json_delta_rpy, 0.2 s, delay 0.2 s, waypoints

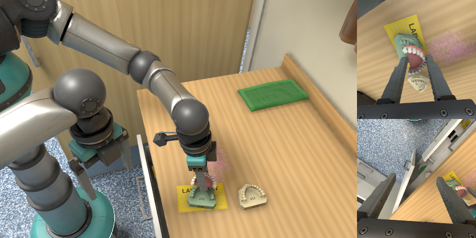R 397 59 203, 0 0 -100, 0 100 0, 80. L 496 249 72, 14 11 -98, -56 83 1, 37. Camera 693 -71 700, -45 51 -74, 75 66 0

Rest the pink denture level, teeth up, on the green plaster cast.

{"right": {"position": {"x": -0.2, "y": 0.2, "z": 0.0}}, "left": {"position": {"x": 7.9, "y": -10.6, "z": -11.0}, "rotation": {"roll": -0.2, "pitch": -0.3, "yaw": -0.1}, "grip": 0.36}}
